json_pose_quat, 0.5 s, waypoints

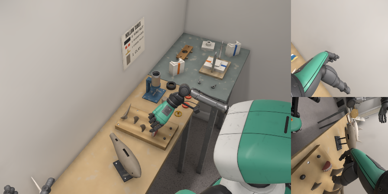R 544 -58 92, 45 24 -86, -45 89 1, 37, tips 15 11 124, 15 82 125, 6 44 74, -10 40 66, -22 39 60. L 336 492 429, 86 -51 10, -51 -81 27, 96, tips 15 12 123, 21 -106 124, 4 -106 125, -13 -107 122, -28 -104 102. Base. Camera -103 437 1056, 59 -41 -69, -57 -82 -1
{"right": {"position": [0.544, -0.058, 0.092], "rotation": [0.256, -0.224, 0.938, 0.067], "gripper": 0.037, "thumb": [0.015, 0.011, 0.124], "index": [0.015, 0.082, 0.125], "middle": [0.006, 0.044, 0.074], "ring": [-0.010, 0.040, 0.066], "little": [-0.022, 0.039, 0.060]}, "left": {"position": [0.336, 0.492, 0.429], "rotation": [0.293, 0.666, -0.085, 0.680], "gripper": 0.096, "thumb": [0.015, 0.012, 0.123], "index": [0.021, -0.106, 0.124], "middle": [0.004, -0.106, 0.125], "ring": [-0.013, -0.107, 0.122], "little": [-0.028, -0.104, 0.102]}, "base": [0.000, 0.000, 0.000]}

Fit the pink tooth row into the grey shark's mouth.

{"right": {"position": [0.541, -0.060, 0.060], "rotation": [0.252, -0.231, 0.938, 0.065], "gripper": 0.027, "thumb": [0.015, 0.018, 0.124], "index": [0.015, 0.075, 0.125]}}
